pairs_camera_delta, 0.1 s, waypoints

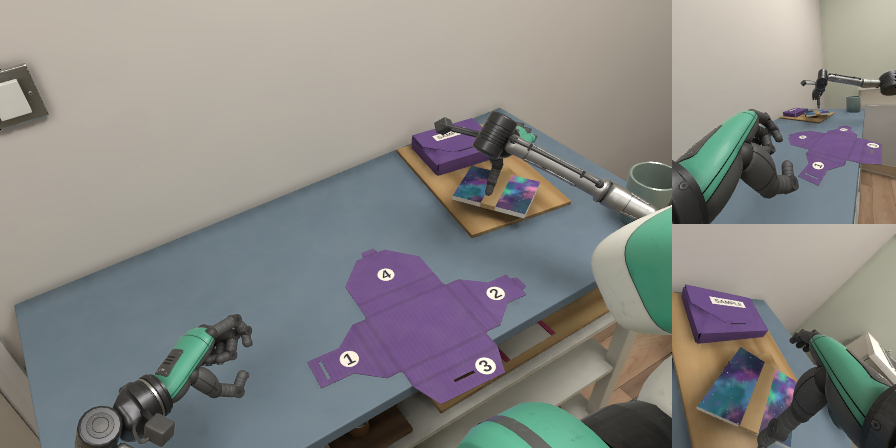R 339 -119 1191, 18 59 79, 46 -76 46, 96, tips 15 -28 114, 21 121 114, 4 122 115, -13 122 112, -28 118 92. L -122 194 832, 73 23 64, -9 97 -24, 18, tips 17 -24 107, 17 -70 107, 6 -44 74, -10 -40 66, -21 -39 60. Base. Camera 822, -8 -75 -66

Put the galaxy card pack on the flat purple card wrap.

R: position x=+0 y=+0 z=+0 rotation rx=+0.3 ry=-0.1 rz=-0.7 thumb thumb_x=+1 thumb_y=-1 thumb_z=-1 index index_x=+0 index_y=-1 index_z=+1 middle middle_x=+0 middle_y=+0 middle_z=+0 ring ring_x=+0 ring_y=+0 ring_z=+0 little little_x=+0 little_y=+0 little_z=+0 | L: position x=+15 y=+4 z=+23 rotation rx=+2.7 ry=+0.5 rz=+13.4 grip=+1 thumb thumb_x=+0 thumb_y=+0 thumb_z=+0 index index_x=+0 index_y=+0 index_z=+0 middle middle_x=+0 middle_y=+0 middle_z=+1 ring ring_x=+0 ring_y=+1 ring_z=+0 little little_x=+1 little_y=+0 little_z=+0 | base forward=+0 left=+0 turn_left=+0.0
